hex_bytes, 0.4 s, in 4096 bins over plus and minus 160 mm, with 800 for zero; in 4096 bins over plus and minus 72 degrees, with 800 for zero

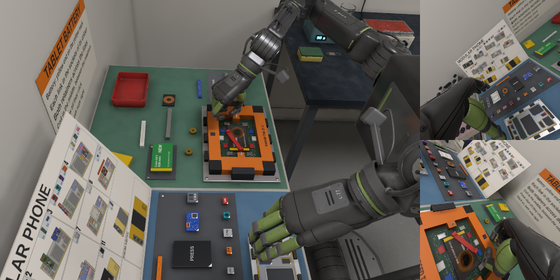R 88 642 697, -3 100 -2, -84 -4 -54, 7, tips 17 31 107, 18 62 108, 7 43 74, -10 40 66, -22 39 59. L 159 463 246, 0 100 0, 100 0 3, 96, tips 15 12 123, 21 -106 124, 4 -106 125, -13 -107 122, -28 -104 102. Base. Camera 710, 5 73 69, 100 -7 0

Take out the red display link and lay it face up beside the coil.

A157C09748327F8887ECD8008008008008008008008008008008008008008008007F2800804800800800000800800800800800800800800800800800800800800800800800800
